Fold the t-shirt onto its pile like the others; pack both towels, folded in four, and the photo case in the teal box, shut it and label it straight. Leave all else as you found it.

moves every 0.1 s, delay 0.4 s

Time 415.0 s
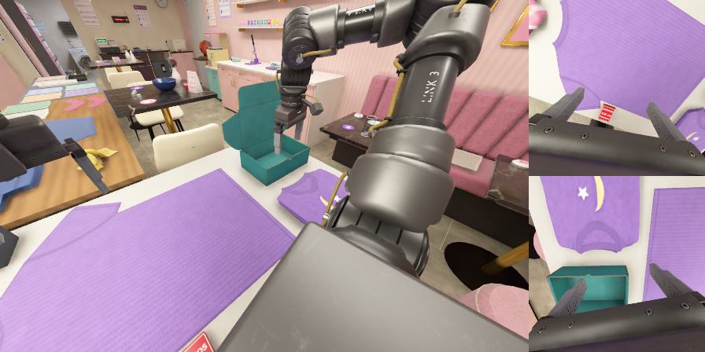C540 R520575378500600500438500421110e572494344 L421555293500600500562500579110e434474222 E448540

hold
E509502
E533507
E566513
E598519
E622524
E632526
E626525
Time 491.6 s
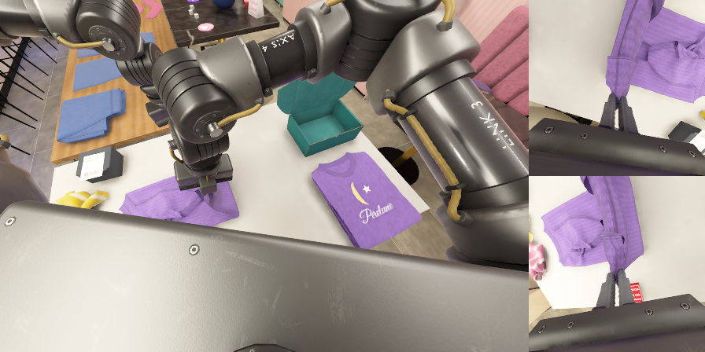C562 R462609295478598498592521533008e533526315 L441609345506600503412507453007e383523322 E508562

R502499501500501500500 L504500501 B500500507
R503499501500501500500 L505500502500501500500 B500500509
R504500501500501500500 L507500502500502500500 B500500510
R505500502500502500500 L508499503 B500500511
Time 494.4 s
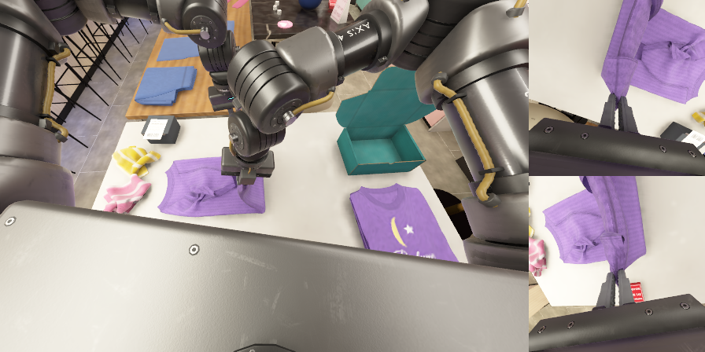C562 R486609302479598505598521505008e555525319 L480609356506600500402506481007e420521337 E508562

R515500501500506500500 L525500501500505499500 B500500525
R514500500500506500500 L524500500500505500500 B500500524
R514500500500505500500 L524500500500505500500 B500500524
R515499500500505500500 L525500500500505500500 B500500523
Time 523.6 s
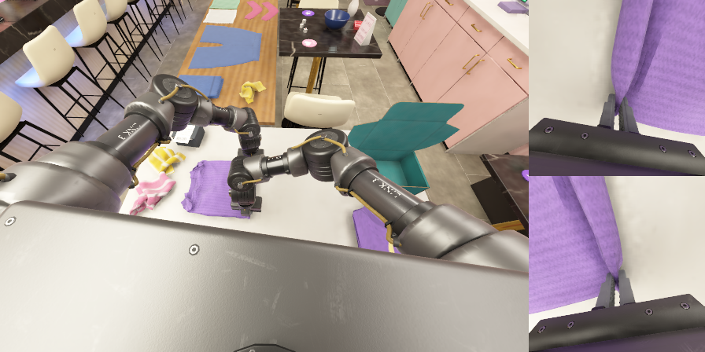C562 R483685304500600500599500490009e537589310 L486685358500600500400500505008e444575338 E508562

hold
hold
hold
hold
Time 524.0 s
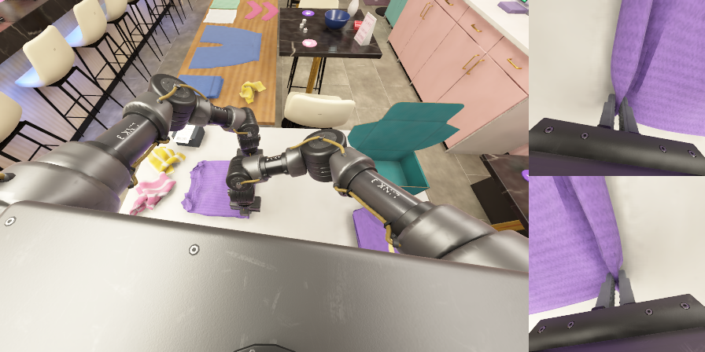C562 R483685304500600500599500490009e537589310 L485685358500600500400500505008e443575339 E508562

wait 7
R498495499 L498494501
R498487499 L497486501
R498481500 L497480501
R498479500 L497479500
R498478500 L498477500
R498477499 L499477500
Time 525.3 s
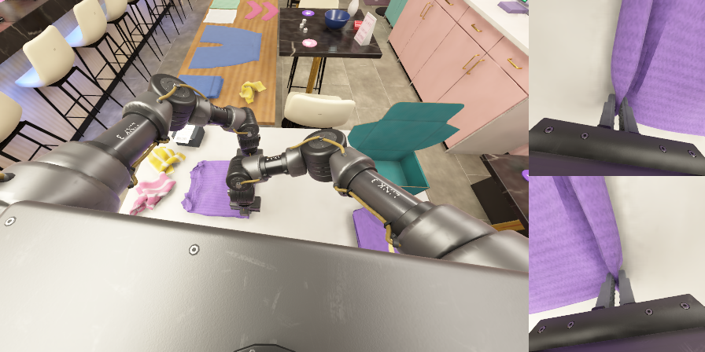C562 R482684304500600500599500490009e537589310 L485684357500600500400500505008e443574339 E508562

R499476499 L499476500
R499475500e497479507 L498476500
R498474500e494472508 L498474500
R498473500e493467508 L498473500
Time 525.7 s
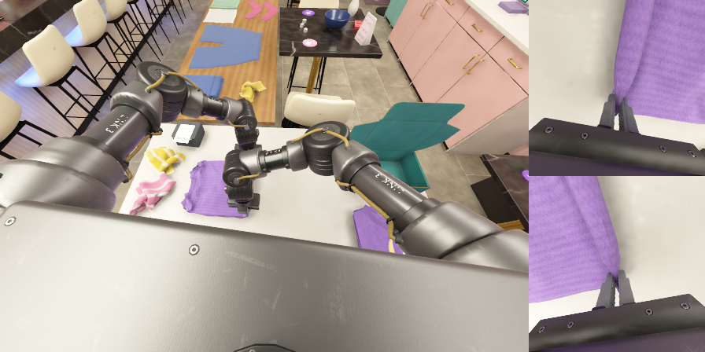C562 R482676304500600500599500490008e537584312 L484676357500600500400500505008e439568340 E508562

R498472499501500501500e496466508 L498471500
R498470500502500502500 L497470500
R497469500503500502500 L498469500
R497468500504500502500e498470504 L497468501
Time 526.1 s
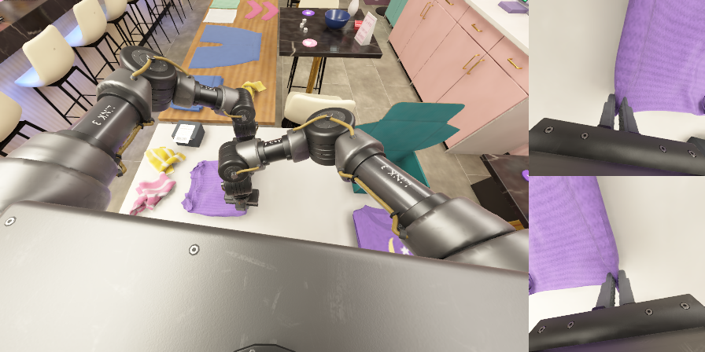C562 R481666304500600500599500490008e536576315 L483666357500600500400500505008e436561341 E508562

R497468500504500502500e496465503 L497468501
R498468500504500502500e497466502 L497468500
R498467501504500502500e499467502 L498467500
R498467501504500502500e497462499 L499467501
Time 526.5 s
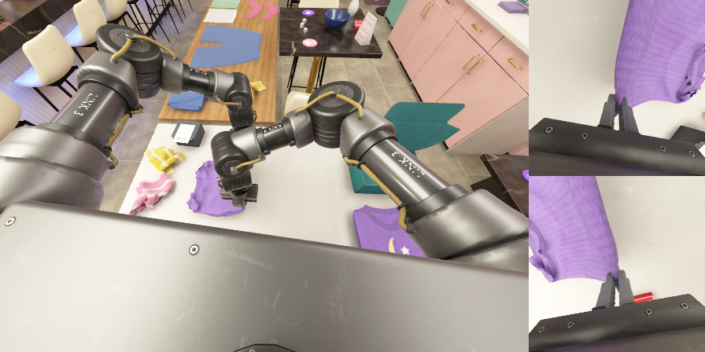C562 R480654304498600503599503490008e536564318 L482654358500600501400500505008e433552342 E508562

R499468501503500501500e499464499 L500468500
R500468501503500501500e500468498 L500467501
R501468500502499500500e500463496 L500468501500499500500
R504467501502499499500e499459493 L501467502500498500500
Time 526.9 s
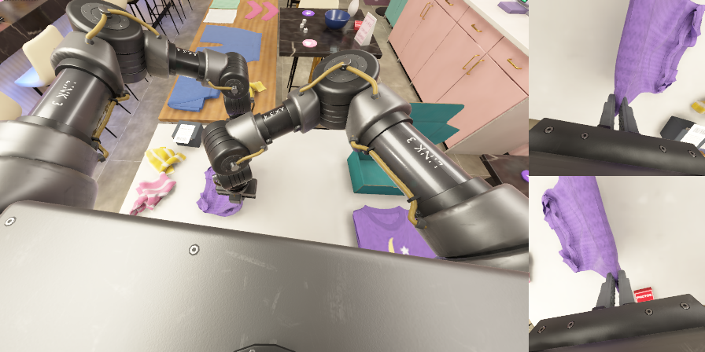C562 R479641304495599509599506490008e535551319 L481641358500600501400500505008e430543342 E508562

R505465502502498499500 L503465503501498500500
R507464502502498499500e506461492 L503464503502498500500e502468493
R509465502502497498500e506458490 L504465504502497500500e503467492
R510466502502496498500e509461490 L504465504503496500500
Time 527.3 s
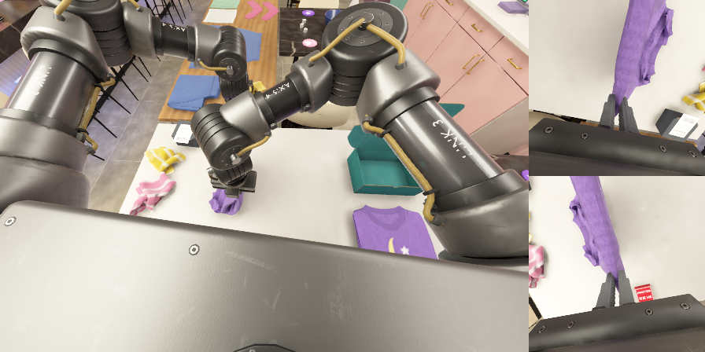C562 R479629305494599513599508491008e534536317 L481629358500600501400500505008e428534341 E508562

R511467503502496498500 L503467503503496500500
R510470503502496498500 L503471503503496500500
R507482502 L502482502
R503493501
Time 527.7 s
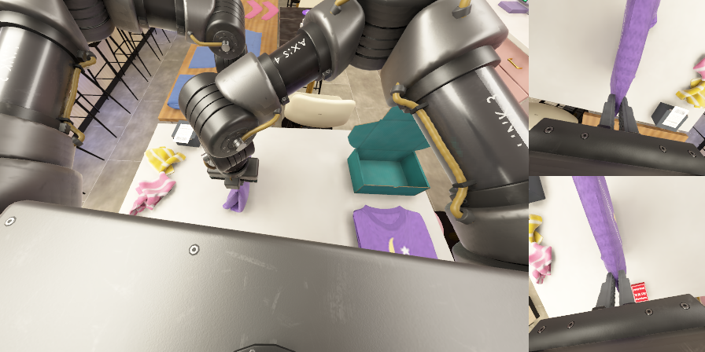C562 R481614305495599516600506494008e536519314 L482614360500600503400500501008e428523338 E508562

hold
hold
hold
L500500500
